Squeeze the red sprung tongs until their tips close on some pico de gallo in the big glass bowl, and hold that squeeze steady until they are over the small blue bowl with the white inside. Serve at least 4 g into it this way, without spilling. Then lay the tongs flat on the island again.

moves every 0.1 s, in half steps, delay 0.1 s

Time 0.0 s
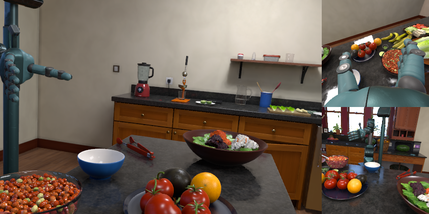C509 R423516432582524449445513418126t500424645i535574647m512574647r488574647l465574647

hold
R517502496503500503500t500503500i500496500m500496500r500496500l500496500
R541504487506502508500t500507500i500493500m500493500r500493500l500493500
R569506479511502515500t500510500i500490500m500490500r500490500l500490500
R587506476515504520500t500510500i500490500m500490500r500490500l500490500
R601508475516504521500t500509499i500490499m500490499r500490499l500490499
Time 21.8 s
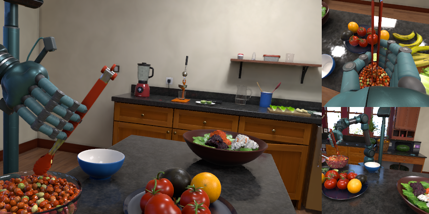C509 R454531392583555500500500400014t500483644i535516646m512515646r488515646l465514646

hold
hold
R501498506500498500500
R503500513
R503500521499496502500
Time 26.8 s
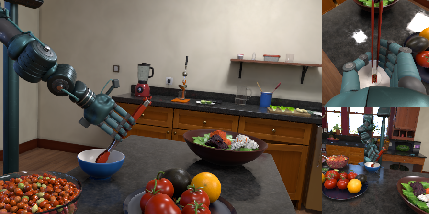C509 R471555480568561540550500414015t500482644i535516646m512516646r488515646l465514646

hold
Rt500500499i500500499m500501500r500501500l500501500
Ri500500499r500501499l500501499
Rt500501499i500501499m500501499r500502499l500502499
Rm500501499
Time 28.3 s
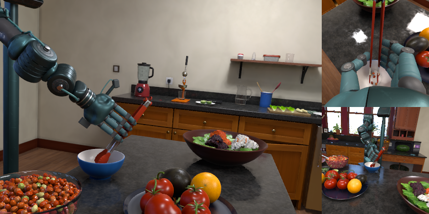C509 R471555480568561540550500414023t500479644i535521646m512520646r488520646l465519646

Rt500504499m500498500
Rt500502500i500499500m500499500r500499500l500499500
Rt500501500r500500501
Rl500500501
Rt500501500m500499500
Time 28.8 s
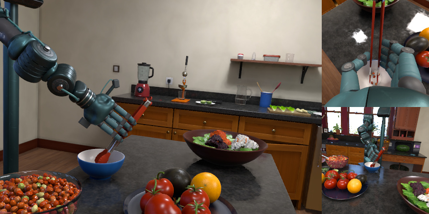C509 R471555480568561540550500414024t500478644i535521646m512520646r488520647l465519646

Rt500501500i500499500m500499500
Rt500501500m500499500r500500499
Ri500500501l500499499
Rm500499500
Rt500502499i500499500
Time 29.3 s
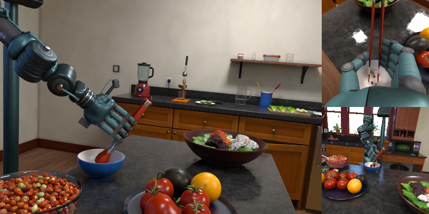C509 R471555480568561540550500414027t500476645i535522647m512521647r488521646l465520647

Rm500499500
Rr500499500
hold
Rt500504499i500499499
Rt500505499m500498499r500498500l500498500
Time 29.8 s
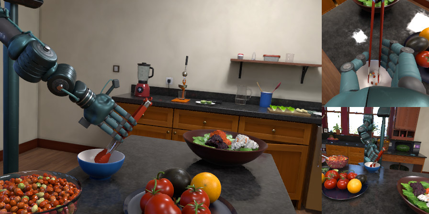C509 R471555480568561540550500414029t500475645i535522647m512522647r488521647l465521647

Ri500498499
Rl500497499
hold
hold
hold
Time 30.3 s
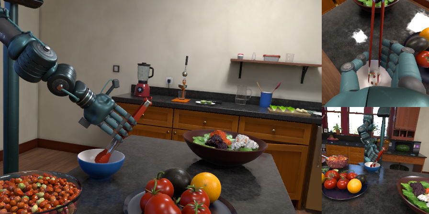C509 R471555480568561540550500414027t500476645i535522646m512521647r488521647l465520647

Rt500503499i500499500l500499500
hold
Rm500499500
hold
hold
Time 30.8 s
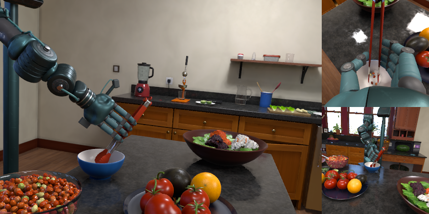C509 R471555480568561540550500414027t500476645i535522647m512521647r488521647l465520647

hold
hold
hold
hold
hold
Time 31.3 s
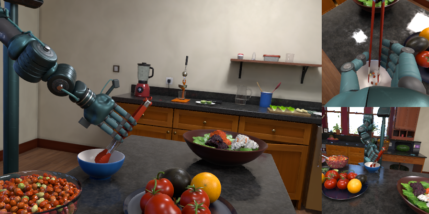C509 R471555480568561540550500414027t500476645i535522647m512521647r488521647l465520647

hold
hold
hold
hold
R500482500
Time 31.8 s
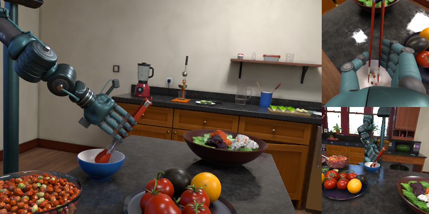C509 R471555480568561540550500414027t500476645i535522647m512521647r488521647l465520647

R500460500
R500438500
R501424496
R497414479500504500500
R493414455500508500500
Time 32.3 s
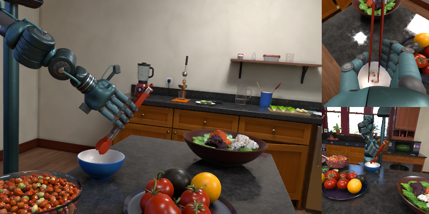C509 R471542480568561540550500413028t500476645i535522647m512521647r488521647l465520647

R489438426500512500500
R486466403500516500500
R484484394500518500500
R484488391500520500500
R485490389498520499500
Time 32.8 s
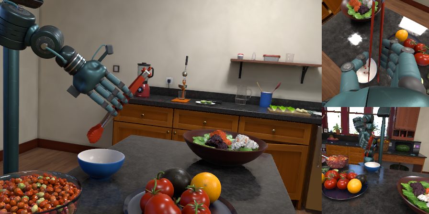C509 R467530458573561530539500408028t500476645i535522647m512521647r488521647l465520647

R485492389498520499500
R482494389498518499500
R484496391500518497500
R484498391500520497500
R485500389500520497500
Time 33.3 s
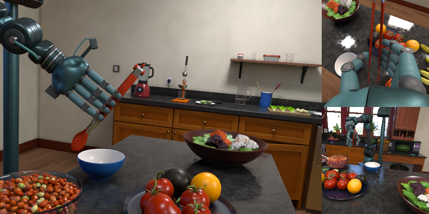C509 R464528429578560518523499403028t500476645i535522647m512521647r488521647l465520647

R484500391501518496500
R484502391501518496500
R482504392501518496500
R483508401501518496500
R480520421501514496500
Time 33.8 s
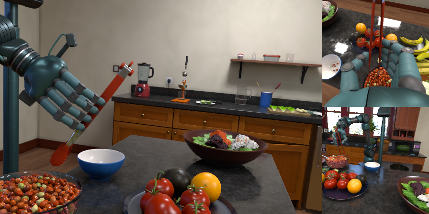C509 R460529400582557505506500400028t500476645i535522647m512521647r488521647l465520647

R476530447500510497500
R478534474
R481530492
R488520498
hold
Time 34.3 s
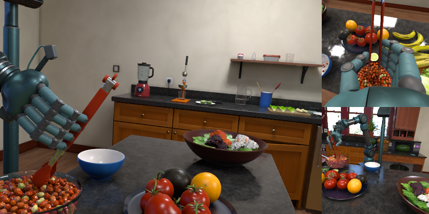C509 R454536390583556501501500400028t500476645i535522647m512521647r488521647l465520647

hold
hold
hold
hold
hold
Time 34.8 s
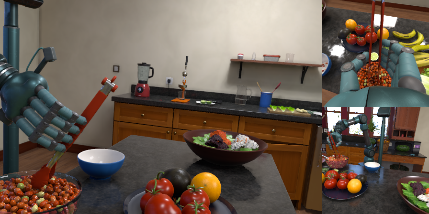C509 R454536390583556500501500400028t500476645i535522647m512521647r488521647l465520647

R497502500
R496506502
R494508501
R494510501
R494510501
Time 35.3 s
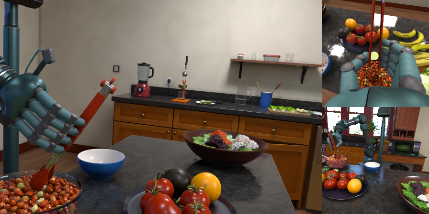C509 R453537390583556500501500400028t500476645i535522647m512521647r488521647l465520647

R494508501
R496508499
R496508499
R494510501
R494510501
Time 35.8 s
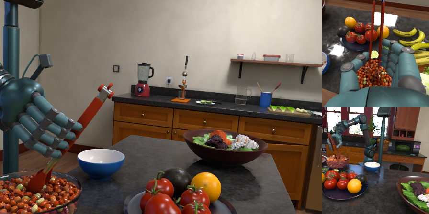C509 R452540390583556500501500400027t500476645i535522647m512521647r488521647l465520647

R494510501
R494508501
R493508499
R494510498
R496510499
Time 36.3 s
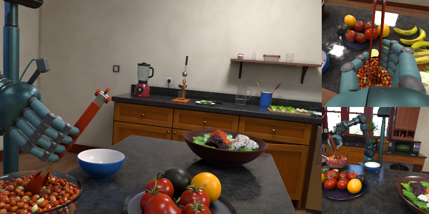C509 R451542390583556500501500400027t500476645i535522647m512521647r488521647l465520647

R494510501
R493510502
R494510501
R494508501
R494508501
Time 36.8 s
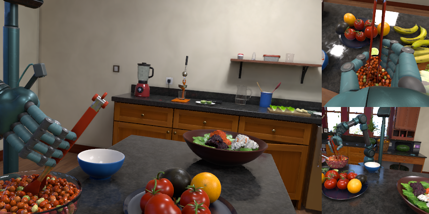C509 R450545390583556500500500400028t500476645i535522647m512521647r488521647l465520647

R494510501
R494510501
R493510499
R493508499
R496510499
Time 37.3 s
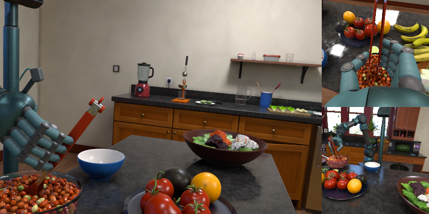C509 R448547390583556501501500400027t500476645i535522647m512521647r488521647l465520647

R496510499
R494510501
R493508499
R493510499
R494510501
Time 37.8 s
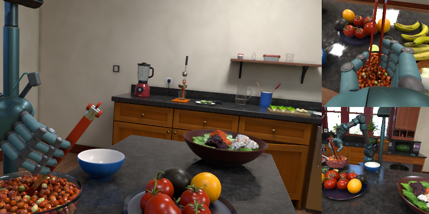C509 R447549390583556500500500400027t500476645i535523647m512522647r488520647l465519647

R497506500
hold
hold
hold
hold
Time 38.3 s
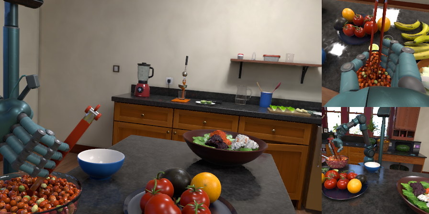C509 R446550390583556501500500400027t500476645i535523647m512522647r488520647l465519647

hold
hold
Rt500504499i500497499
Rt500509498i500495499m500496499r500497499l500498500
Rt500514496i500493498m500494498r500495498l500495499
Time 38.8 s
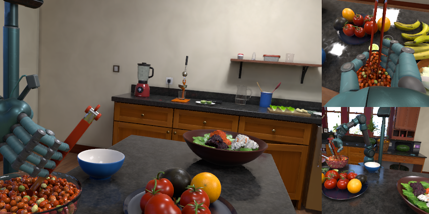C509 R446550390583556501500500400027t500476645i535523647m512522647r488520647l465519647

Rt500517494i500491497m500492497r500494498l500494498
Rr500494498
Rt500515494i500491497m500492498r500494498l500495498
Rt500514495
Rl500496499
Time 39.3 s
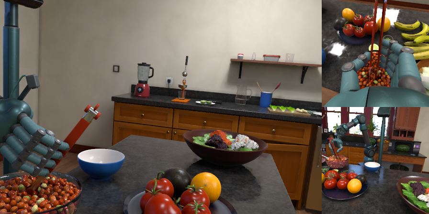C509 R446550390583556500500500400020t500480644i535520646m512519646r488518646l465516646

Ri500492498
hold
hold
hold
hold
